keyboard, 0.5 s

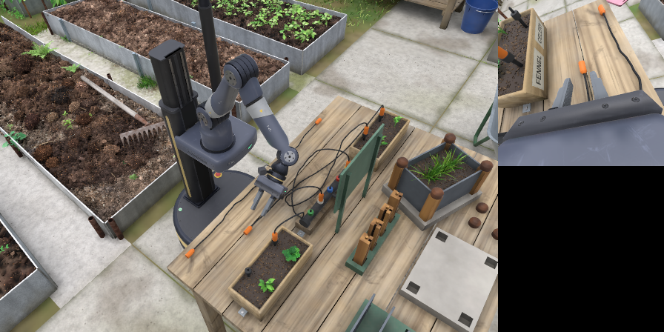R -35 1152 797, -50 61 -62, -78 0 63, 36. Base. Camera 1220, -5 75 66, 100 6 0

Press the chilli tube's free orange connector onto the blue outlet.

> a4 f10 s4
